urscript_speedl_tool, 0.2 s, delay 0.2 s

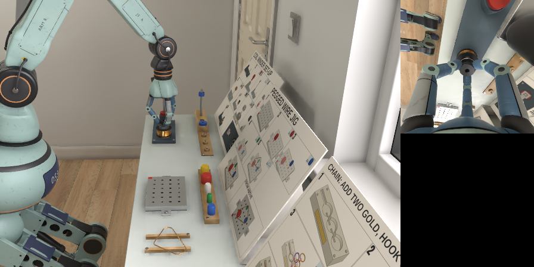R -114 527 1315, 0 100 0, 100 0 -9, 25, tips 0 -20 146, 17 11 146, -18 10 146. Base. Camera 1357, 1 40 92, 100 -2 0

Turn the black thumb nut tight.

speedl(in_tool([0.001, -0.001, -0.001, 0.02, 0.04, -1.96]), a=5)
rq_move(199)
set_thumb([0.000, 0.000, 0.000])
set_index([0.000, 0.000, 0.000])
set_middle([0.000, 0.000, 0.000])
set_base([0.000, 0.000, 0.00])
